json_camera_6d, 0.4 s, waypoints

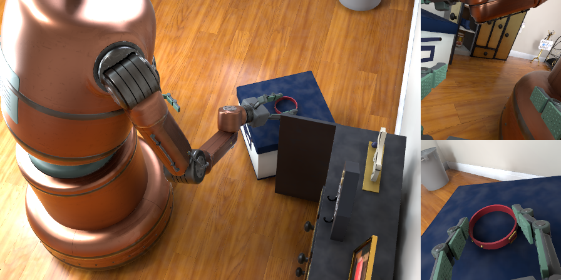R 272 -128 2043, 79 -21 58, 55 68 -50, 78. L -176 -76 2101, 64 65 -41, -77 51 -39, 138. Camera 1877, -6 -57 -82
{"right": {"position": [0.272, -0.128, 2.043], "rotation": [0.291, -0.708, -0.643, 0.545, 0.675, -0.497], "gripper": 0.078}, "left": {"position": [-0.176, -0.076, 2.101], "rotation": [0.044, -0.563, -0.825, -0.770, 0.508, -0.387], "gripper": 0.138}}

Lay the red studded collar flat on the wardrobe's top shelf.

{"right": {"position": [0.267, -0.132, 2.034], "rotation": [0.295, -0.707, -0.643, 0.545, 0.677, -0.495], "gripper": 0.050}, "left": {"position": [-0.176, -0.076, 2.101], "rotation": [0.043, -0.563, -0.825, -0.769, 0.509, -0.387], "gripper": 0.138}}
